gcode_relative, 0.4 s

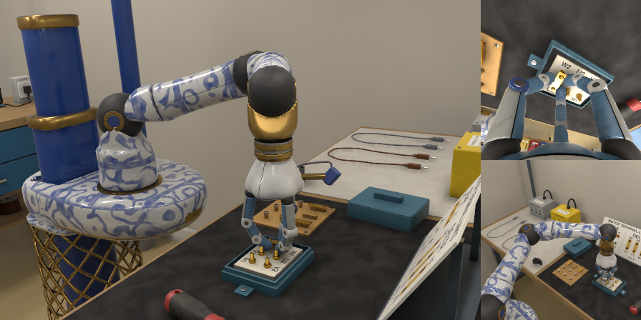R 555 -134 39, 0 0 -100, -1 -100 0, 15, tips 0 -19 147, 11 7 146, -13 7 146. Base. Camera 900 -715 402, -55 78 -31, 83 56 -5

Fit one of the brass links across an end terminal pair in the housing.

G91 G1 X0.0 Y0.0 Z0.0 A0.0 B0.0 C0.0 S17.1
M100 (thumb) 0.0 -6.8 2.1
M100 (index) 2.8 4.8 2.0
M100 (middle) -1.2 3.4 0.6
